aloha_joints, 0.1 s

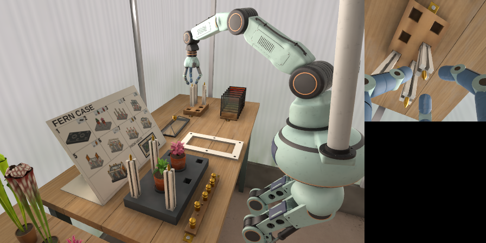R joints 29 44 56 4 71 -29, 553 -305 189, 0 -1 -100, 100 -1 0, 40, tips 0 -27 146, 24 14 147, -25 14 147. Torso joints 250. Base. Camera 99 879 504, 37 -83 -42, -92 -40 -2
[0.499, 0.769, 0.985, 0.076, 1.244, -0.506, 0.28, 0.000, -0.027, 0.146, 0.024, 0.014, 0.147, -0.025, 0.014, 0.147, 0.250, 0.000, 0.000, 0.000]

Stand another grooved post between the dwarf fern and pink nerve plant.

[0.496, 0.784, 1.011, 0.077, 1.204, -0.507, 0.28, 0.000, -0.027, 0.146, 0.024, 0.014, 0.146, -0.025, 0.014, 0.146, 0.250, 0.000, 0.000, 0.000]
